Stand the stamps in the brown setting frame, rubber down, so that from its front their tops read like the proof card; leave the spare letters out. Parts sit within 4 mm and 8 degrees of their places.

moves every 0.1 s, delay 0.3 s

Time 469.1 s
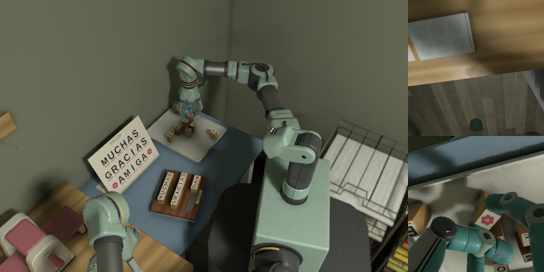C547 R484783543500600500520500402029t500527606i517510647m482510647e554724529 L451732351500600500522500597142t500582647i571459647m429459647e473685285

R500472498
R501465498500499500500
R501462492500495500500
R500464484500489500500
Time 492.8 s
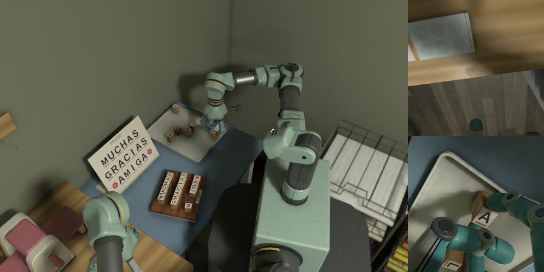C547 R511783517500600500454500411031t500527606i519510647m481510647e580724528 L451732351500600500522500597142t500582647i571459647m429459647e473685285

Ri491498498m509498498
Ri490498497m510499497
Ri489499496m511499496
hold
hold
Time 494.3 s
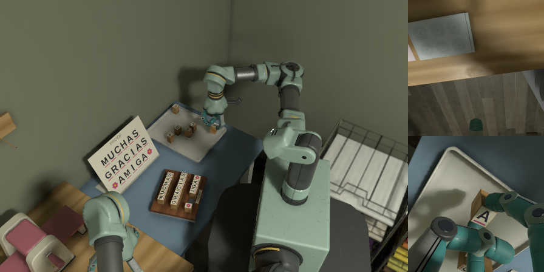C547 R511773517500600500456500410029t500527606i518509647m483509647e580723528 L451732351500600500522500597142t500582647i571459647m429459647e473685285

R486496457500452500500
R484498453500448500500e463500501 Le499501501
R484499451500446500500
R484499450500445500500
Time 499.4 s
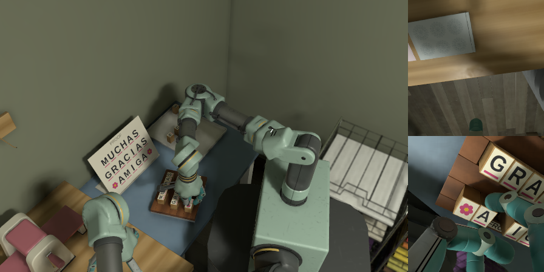C547 R488781427500600499524501597029t500527606i518509647m483509647e496724497 L450732350500600500522500597142t500582647i571459647m429459647e473685285

Ri510506500m491506500
Ri506503500m494504500
Ri499500500m500501500
Ri496498500m503498500
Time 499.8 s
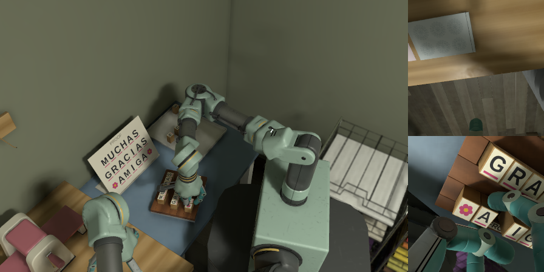C547 R487781427500600499524501597035t500527606i522512647m479512647e496724497 L450732350500600500522500597142t500582647i571459647m429459647e473685285

Ri493497500m504497500
Ri497499500m503498500
hold
Ri501501499
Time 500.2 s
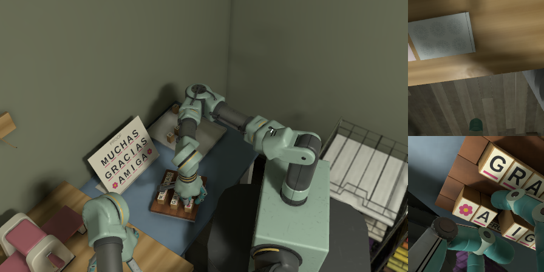C547 R487781427500600499524501597037t500527606i522512647m477513647e496724497 L450732350500600500522500597142t500582647i571459647m429459647e473685285

hold
Ri501501500m500501499
hold
hold
R501493500
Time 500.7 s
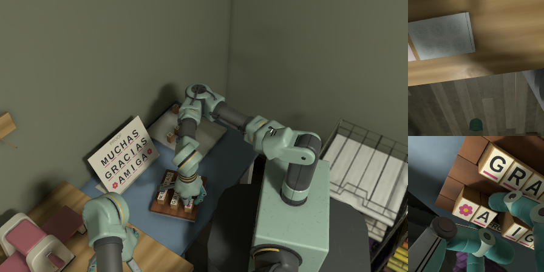C547 R487781427500600499524501597034t500527606i520512646m479512647e496724497 L450732350500600500522500597142t500582647i571459647m429459647e473685285

R501487501
R501480506
R501477514
R500480529500501500500
R499487544500502500500
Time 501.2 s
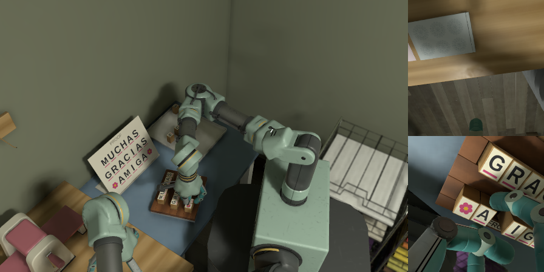C547 R487780427500600499524501597035t500527606i521513647m479512646e496723497 L450732350500600500522500597142t500582647i571459647m429459647e473685285

R498493560500503500500
R497497570500504500500
R497498577500504500500
R498499579501505500500
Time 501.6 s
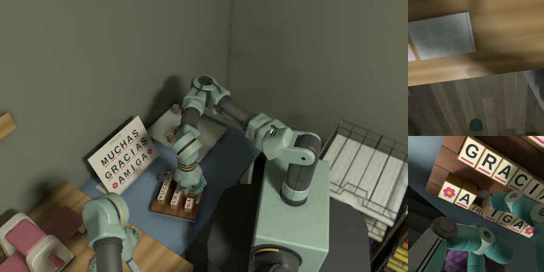C547 R487774435500600499525501597035t500527606i521513647m479512646e503718504 L450732350500600500522500597142t500582647i571459647m429459647e473685285

R498499580501505500500
R498499580501505500500
R497500581501504500500
R497501580501504500500
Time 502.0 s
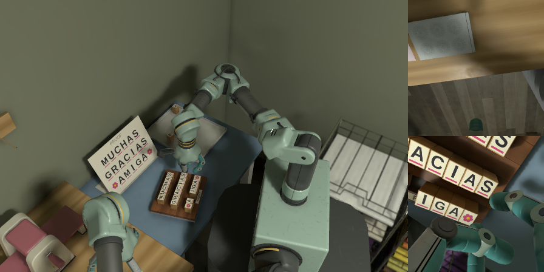C547 R486773459500600499529501596035t500527606i521513647m479513646e523717519 L451732351500600500522500597142t500582647i571459647m429459647e473685285

R497503578501504500500
R498505575501504500500
R498506567501504500500
R499507559
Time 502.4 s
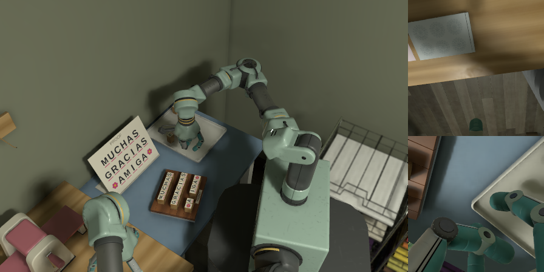C547 R485773485500600499534501594035t500527606i521513647m479513646e542717526 L451732351500600500522500597142t500582647i571459647m429459647e473685285

R499506545501502500500
R499504531
R500501517501501501500
hold
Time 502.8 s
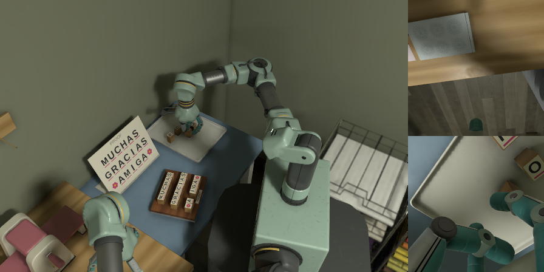C547 R484776508500600499538501592035t500527606i521513647m479513646e551719528 L451732351500600500522500597142t500582647i571459647m429459647e473685285

hold
hold
hold
hold
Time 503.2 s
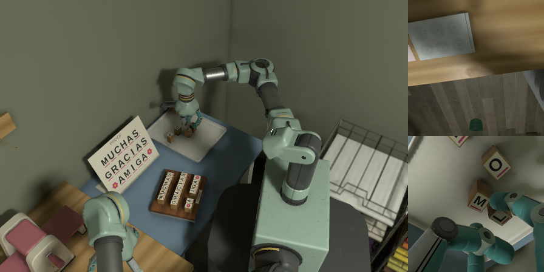C547 R483777517500600500539500592035t500527606i521513647m479513646e553719528 L450732351500600500522500597142t500582647i571459647m429459647e473685285

hold
hold
R500498498
hold
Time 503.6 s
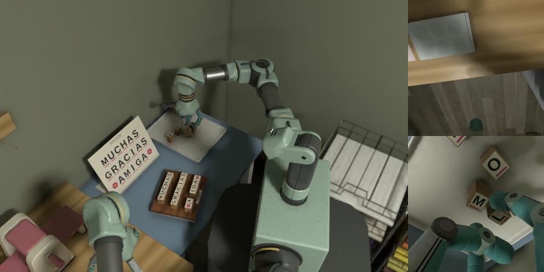C547 R483777517500600500539500592035t500527606i521513647m479513646e553719528 L451732351500600500522500597142t500582647i571459647m429459647e473685285

hold
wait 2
R500503497
R500508496
R500512496
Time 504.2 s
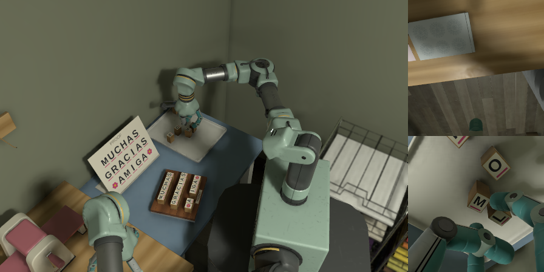C547 R483777516500600500539500592035t500527606i521513647m479513646e553719528 L451732351500600500522500597142t500582647i571459647m429459647e473685285

R500513497
R501511498
R501508499
hold
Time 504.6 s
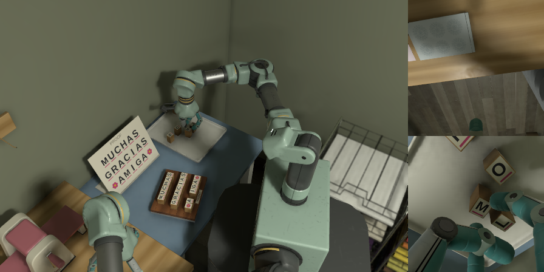C547 R483780516500600500539500592035t500527606i521513647m479513646e553720528 L451732351500600500522500597142t500582647i571459647m429459647e473685285

hold
hold
hold
Ri495497500m505497500
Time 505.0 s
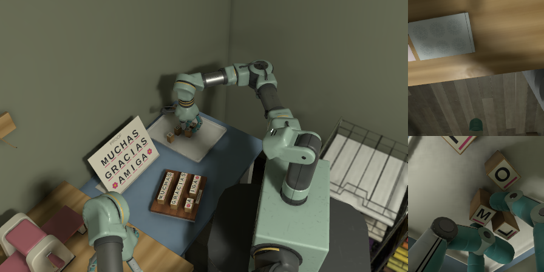C547 R483783516500600500539500592035t500527606i521513647m479513646e553721528 L451732351500600500522500597142t500582647i571459647m429459647e473685285

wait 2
Ri496498499m504498500
Ri494497498m506497499
Ri493497497m507497499
Ri491497497m509497498
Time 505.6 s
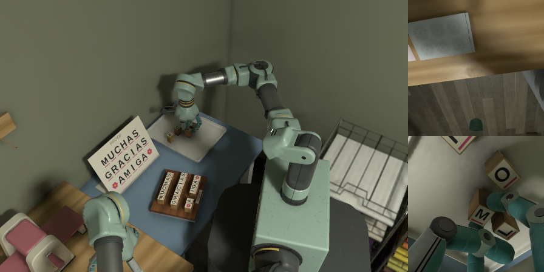C547 R483783516500600500539500592031t500527606i519510647m481510647e553721528 L451732351500600500522500597142t500582647i571459647m429459647e473685285

R500499499i490498496m509498497
Ri488499496m510500496
hold
hold
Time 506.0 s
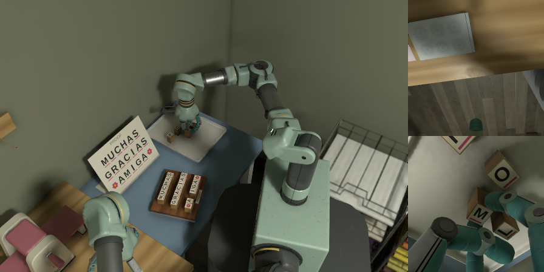C547 R483783516500600500539500592029t500527606i518509647m482508648e553721528 L451732351500600500522500597142t500582647i571459647m429459647e473685285

R501492499
R501484499
R501472499
R501464498
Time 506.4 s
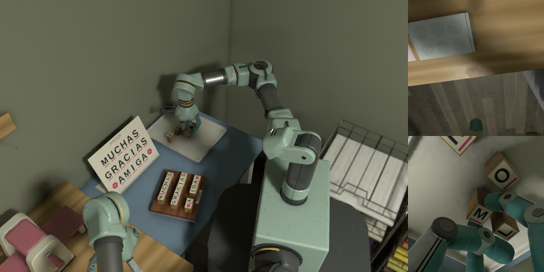C547 R483783516500600500539500592028t500527606i518509647m482509647e552721528 L450732351500600500522500597142t500582647i571459647m429459647e473685285

R502461492
R502464483500499499500
R503473466500498499500
R504483450500497499500
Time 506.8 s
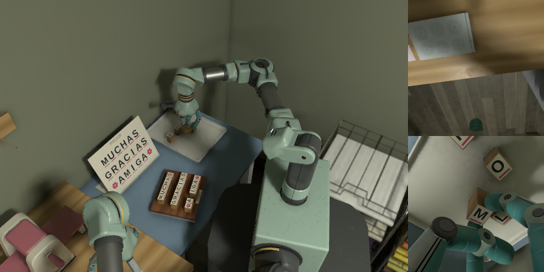C547 R483775515500600500539500592029t500527606i517509647m482509647e553719528 L451732351500600500522500597142t500582647i571459647m429459647e473685285

R506492434500496500500
R507497423500496500500
R508498417500495500500
R508499413500495500500e452493485
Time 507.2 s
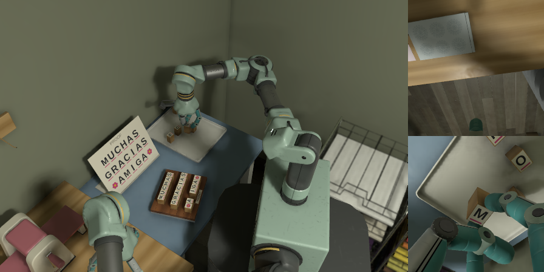C547 R483767504500600500537500593029t500527606i517509647m482509647e550716528 L451732351500600500522500597142t500582647i571459647m429459647e473685285

R508500413500495500500e444495480
R508501413499495500500
R508503415499495500500
R508504419499495499500
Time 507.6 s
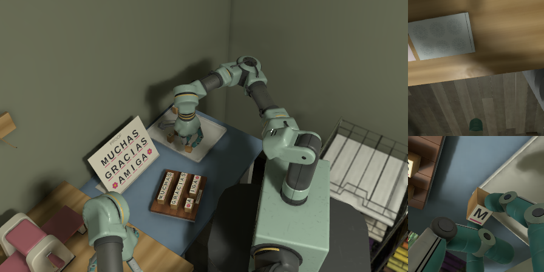C547 R485766478500600501532499595029t500527606i517509647m482509647e539715525 L451732351500600500522500597142t500582647i571459647m429459647e473685285

R507505427499496500500
R506505436499496500500
R506504451
R504503465499498500500
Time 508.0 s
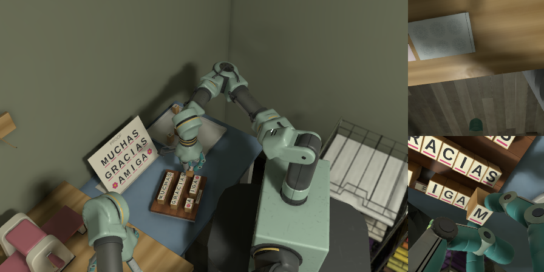C547 R487768450500600501527499596029t500527606i517509647m482509647e518714515 L450732351500600500522500597142t500582647i571459647m429459647e473685285

R503501480
hold
hold
hold
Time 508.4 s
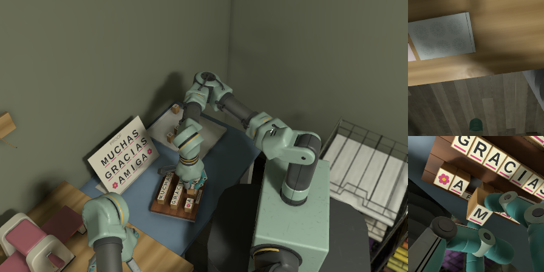C547 R489769435500600500524500597029t500527606i517509647m482509647e503715504 L450733350500600500522500597142t500582647i571459647m429459647e473685285

hold
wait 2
R501499501
R501499502
hold
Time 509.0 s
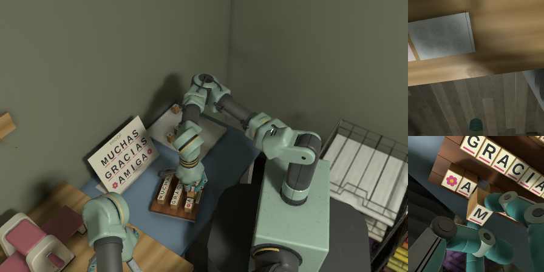C547 R489769433500600500524500597029t500527606i517509647m482509647e501716502 L450732350500600500522500597142t500582647i571459647m429459647e473685285

hold
hold
hold
R501501500500500499500
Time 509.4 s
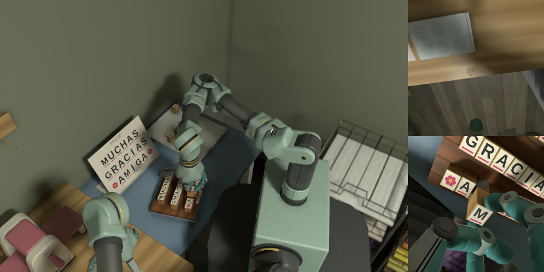C547 R489769434500600500524500597029t500527606i517509647m482509647e501716502 L450732350500600500522500597142t500582647i571459647m429459647e473685285

R501503501500500498500
R501505501
R501506500
R501506500
R501507500
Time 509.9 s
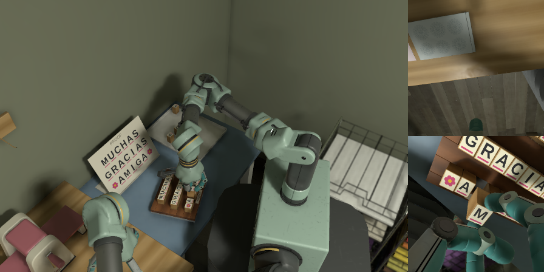C547 R489770434501600500524500597028t500527606i517509647m482509647e501716502 L450732350500600500522500597142t500582647i571459647m429459647e473685285

R501507500
R501507500
R501506500
R501506500
